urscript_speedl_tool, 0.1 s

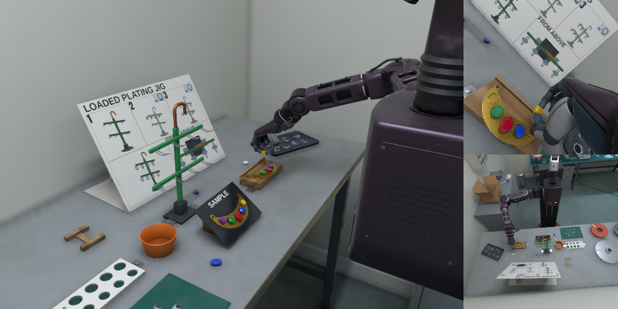R 99 481 1047, -1 100 1, -87 -1 48, 4, tips 14 26 90, 16 49 92, 6 37 55, -8 35 48, -18 34 44. Base. Camera 548, 0 42 91, 100 0 0

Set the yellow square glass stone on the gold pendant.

speedl(in_tool([-0.040, -0.022, 0.079, 0.03, 0.00, 0.11]), a=5)
rq_move(255)
set_thumb([0.000, 0.000, 0.000])
set_index([0.000, 0.000, 0.000])
set_middle([0.000, 0.000, 0.000])
set_ring([0.000, 0.000, 0.000])
set_little([0.000, 0.000, 0.000])
set_base([0.000, 0.000, 0.00])
